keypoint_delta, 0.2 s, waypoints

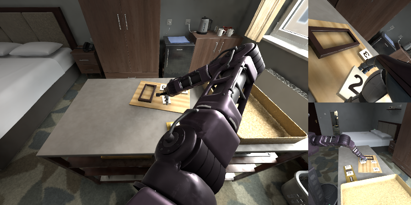R 77 508 526, 1 100 5, -8 -4 100, 64, tips 13 1 105, 20 78 106, 5 78 105, -8 33 50, -18 33 45. Base. Head -61 46. Camera 1380, 0 72 70, 100 0 0

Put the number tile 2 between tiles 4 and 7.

R509485472522502536482496495t502530497i499484500m500484498r500500499l500501499 B500500500
